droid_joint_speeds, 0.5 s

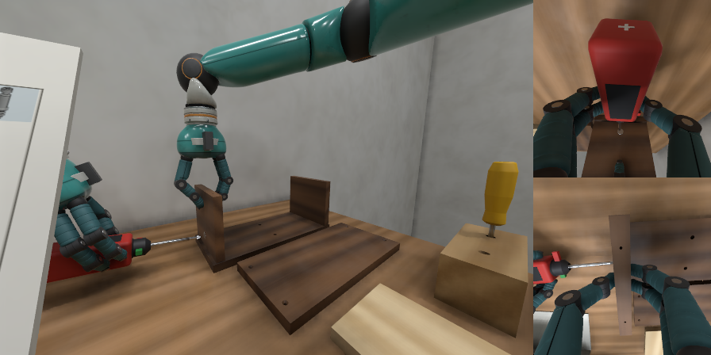R joints 124 59 -98 95 106 -75 149, 532 -150 115, 0 -1 -100, -1 -100 1, 9, tips 0 -12 144, 12 14 146, -12 14 146. L joints 120 48 -103 91 -64 47 56, 532 1 60, 0 -39 -92, 100 -1 1, 35, tips 0 26 145, 12 -27 147, -12 -27 146. Torso joints 403. Base. Camera 174 -53 211, 82 -56 -14, -57 -83 0

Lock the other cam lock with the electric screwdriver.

[0.00, 0.00, 0.00, 0.00, 0.00, 0.00, 0.00, 1.00, 0.000, 0.000, 0.000, 0.000, 0.000, 0.000, 0.000, 0.000, 0.000, 0.00, -0.01, 0.00, -0.01, 0.00, 0.00, 0.00, 0.84, 0.000, 0.000, 0.000, 0.000, 0.000, 0.000, 0.000, 0.000, 0.000, 0.000, 0.000, 0.000, 0.000]
